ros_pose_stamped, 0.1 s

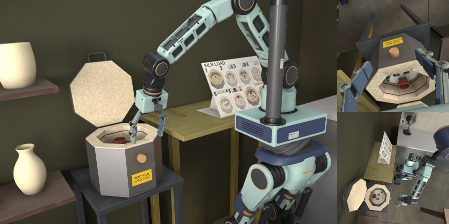R 122 543 995, 33 4 -94, -12 99 1, 100. Base. Camera -823 891 1370, 87 -40 -28, -43 -90 -5
pose: {position: {x: 0.1219, y: 0.5429, z: 0.9955}, orientation: {x: -0.059, y: 0.984, z: 0.013, w: 0.167}}
gripper: {position: 0.1001}
base: {forward: 0.0000, left: 0.0000, turn_left: 0.000}

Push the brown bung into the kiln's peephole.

finished: true
